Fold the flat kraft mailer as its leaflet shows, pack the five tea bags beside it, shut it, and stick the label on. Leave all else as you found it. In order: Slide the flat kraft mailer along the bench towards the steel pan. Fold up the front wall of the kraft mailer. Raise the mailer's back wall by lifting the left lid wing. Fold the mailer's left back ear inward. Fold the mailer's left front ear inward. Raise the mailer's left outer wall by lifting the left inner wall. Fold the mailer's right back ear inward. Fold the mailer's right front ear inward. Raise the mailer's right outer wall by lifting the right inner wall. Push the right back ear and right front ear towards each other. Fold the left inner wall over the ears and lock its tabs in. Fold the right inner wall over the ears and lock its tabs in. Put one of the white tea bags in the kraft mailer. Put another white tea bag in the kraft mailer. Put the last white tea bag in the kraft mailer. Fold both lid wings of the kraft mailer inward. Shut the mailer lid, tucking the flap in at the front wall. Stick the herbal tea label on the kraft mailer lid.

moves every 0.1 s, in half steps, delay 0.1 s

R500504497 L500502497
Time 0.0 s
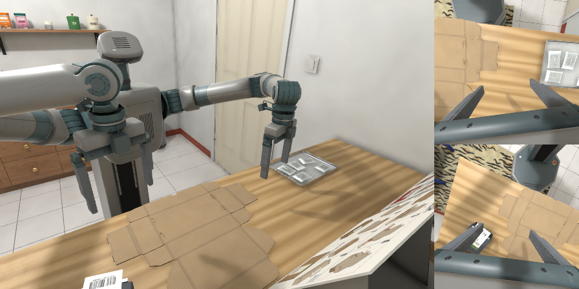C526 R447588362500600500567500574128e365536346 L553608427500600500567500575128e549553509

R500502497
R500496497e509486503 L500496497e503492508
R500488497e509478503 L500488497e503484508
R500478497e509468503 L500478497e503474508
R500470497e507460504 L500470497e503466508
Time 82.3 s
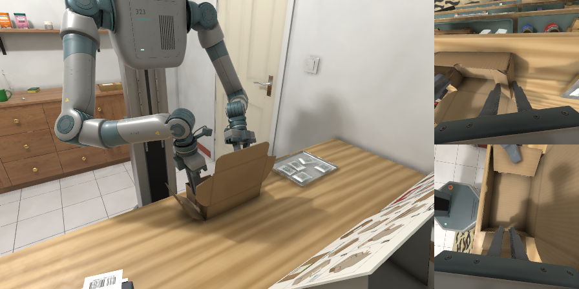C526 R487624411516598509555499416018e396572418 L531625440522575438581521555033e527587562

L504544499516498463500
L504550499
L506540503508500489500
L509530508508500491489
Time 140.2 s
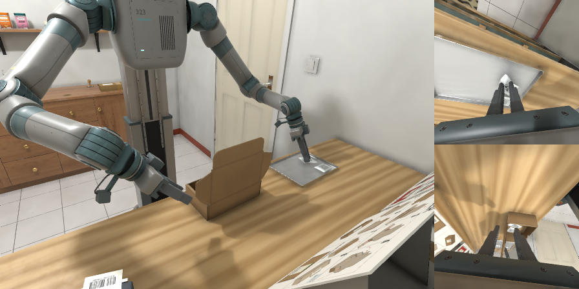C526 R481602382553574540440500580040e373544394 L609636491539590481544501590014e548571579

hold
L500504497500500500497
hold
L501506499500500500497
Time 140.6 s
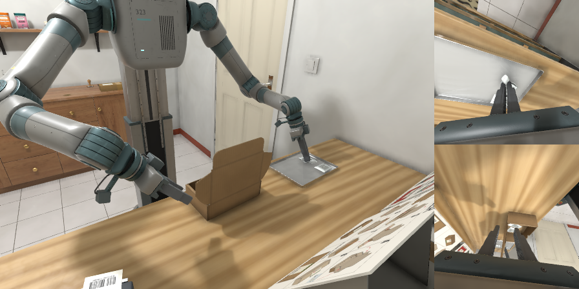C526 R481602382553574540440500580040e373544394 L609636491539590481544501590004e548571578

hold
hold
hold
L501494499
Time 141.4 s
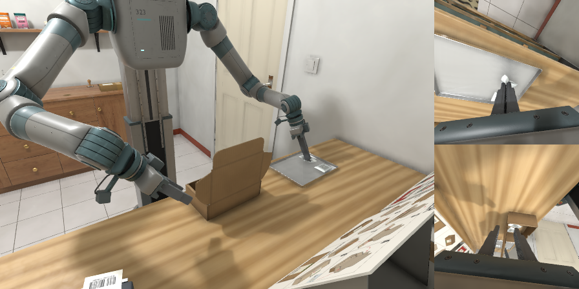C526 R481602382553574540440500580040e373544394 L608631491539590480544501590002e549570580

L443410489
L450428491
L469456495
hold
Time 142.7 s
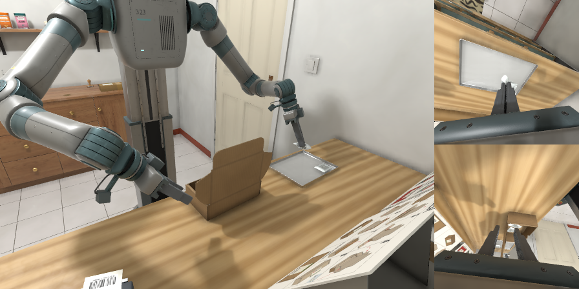C526 R481602382553574540440500580040e373544394 L599616490539590481544501590002e550569581

L494498492500502500500
L463480469500506500500
L427460443500510500500
L393450421500512500500
L376452413500512500500
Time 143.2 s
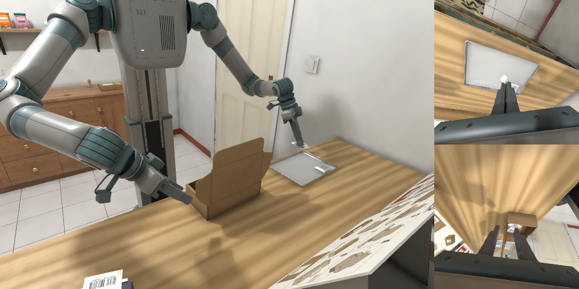C526 R481602382553575540440500580040e373544394 L592612485538590479547501588002e550571576

L364466413499514499500
L360482414499514499500
L356494416499514499500
L357500414499514499500e449542426
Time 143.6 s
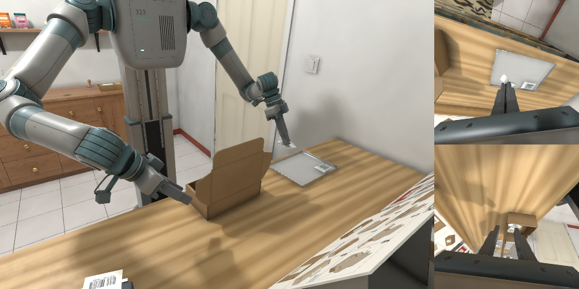C526 R481602382553574540440500580040e373544394 L571606472538590476553500585002e544578563

L359504410499514499500e445538419
L364506404499514499500e444534412
L367508396499516501500
L371508391499516501500
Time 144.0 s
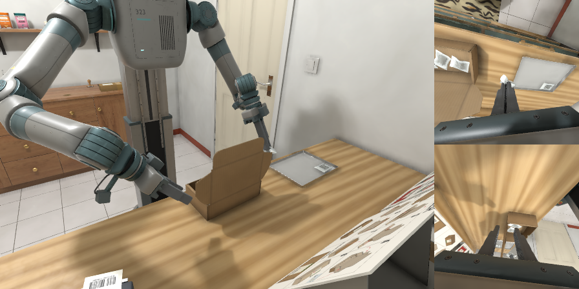C526 R481602382553574540440500580040e373544394 L548606458537589473559500581002e535584548

L374508389497514500500
L375510387499514499500
L375510387499514499500e429510398
L378512387499514499500e431504402
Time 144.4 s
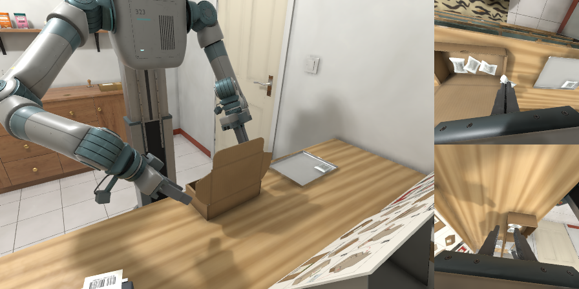C526 R480602382553574540440500580040e373544394 L528607440535589470565500576002e524587530

L387534393499514499500e432502420
L401560401497512500500e433504440
L430598420e444510474
L458620443e458512498
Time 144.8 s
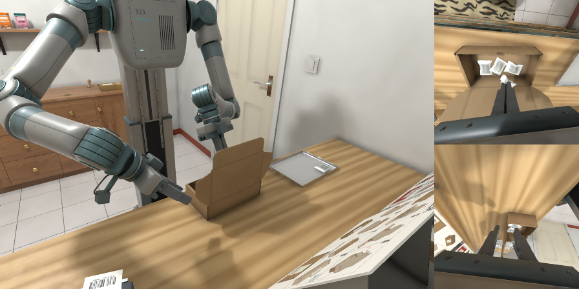C526 R480603382553574540440500580040e373544394 L509613423534588467570500571002e513587517

L481614468
L493588485499502501540
L500554494499502501540
L504528499500502500531
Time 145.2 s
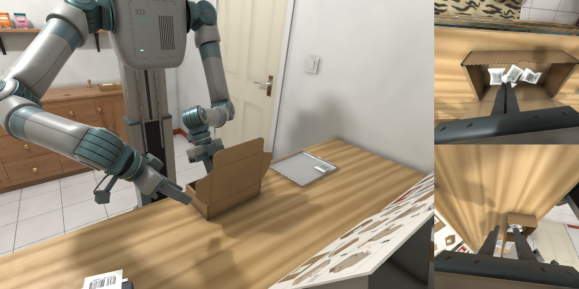C526 R480602382553574540440500580040e373544394 L505629418533588466571500571029e510588518

hold
hold
hold
L503504500
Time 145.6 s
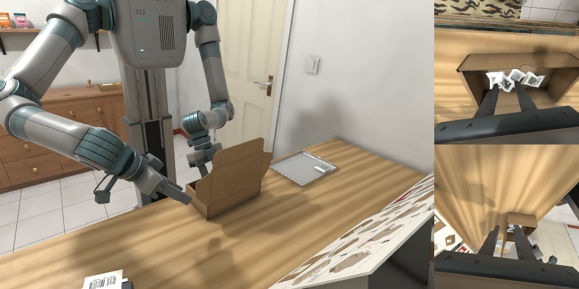C526 R480602382553574540440500580040e373544394 L505631418533588466571500570044e510588518

hold
hold
hold
hold
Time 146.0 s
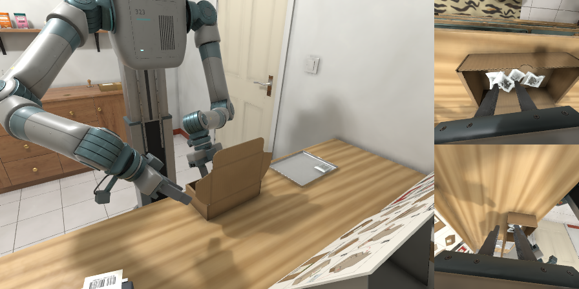C526 R480602382553574540440500580040e373544394 L505631418533588466571500570044e510588518

hold
hold
L503504500
hold
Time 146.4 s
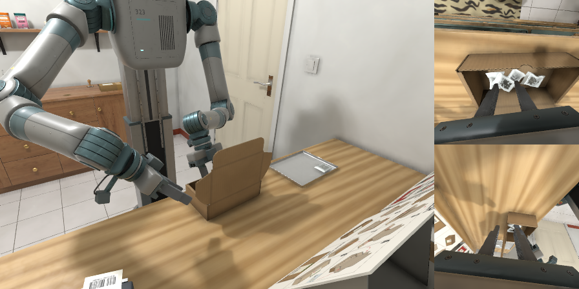C526 R480602382553574540440500580040e373544394 L505631418533588466571500570044e510588519

hold
L504452507500496500500
L509404520501494501500
L527378543500492503500e523496505
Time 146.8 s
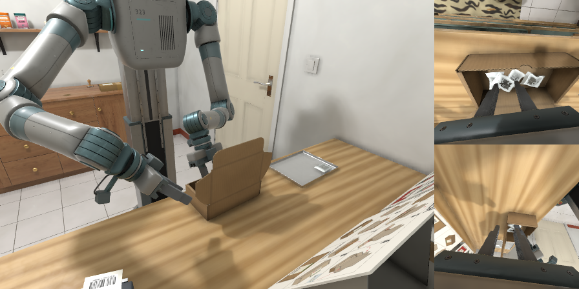C526 R480603382553574540440500580040e373544394 L506627419533588466571500571044e510588518

L552390570501490501500e539498526
L583424592501490501500e557500559
L606458606501490501500e566502587
L622482613501490501500e572500606
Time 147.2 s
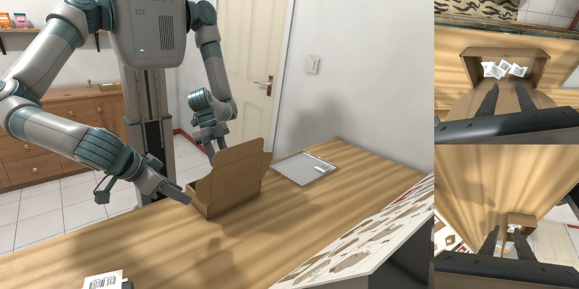C526 R480602382553574541440500580040e373544394 L514610429534588468567501574044e518587524

L627492613501490501500e574494616
L629494611503490500500e572488621
L630496610503490500500e571480622
L636496604503490500500e570474621
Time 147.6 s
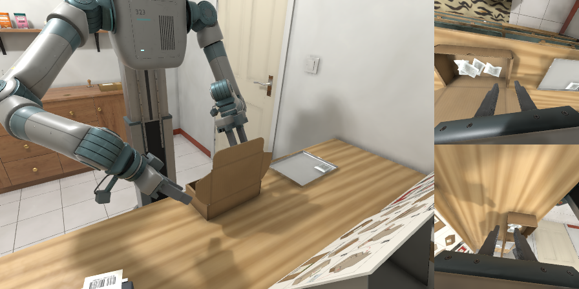C526 R480602382553574540440500580040e373544394 L534608447535589470563501577044e530586542

L641498593501490501500e569466615
L651500574501490501500e569460598
L659502557501490501500e568454580
L665504540503490500500e565452563
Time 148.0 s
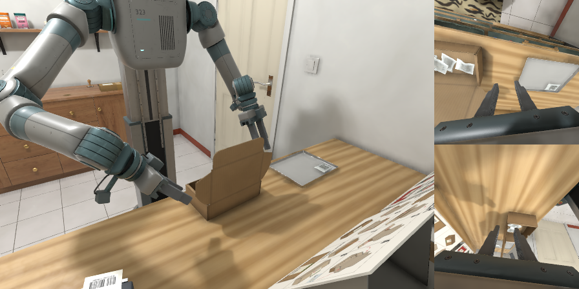C526 R480602382553574540440500580040e373545394 L556608462535589473559501581044e542580557

L669506530503490500500
L670508526501490501500
L669512530500488500500
L662524540500488500500
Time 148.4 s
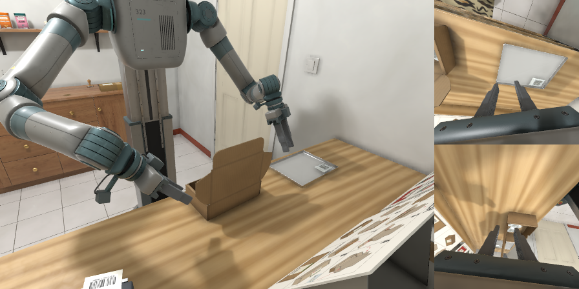C526 R481602382553574540440500580040e373544394 L583609467536590476555501584044e551572562

L655540553500490500500
L642558566500490500500
L625568572500490500500
L587556557
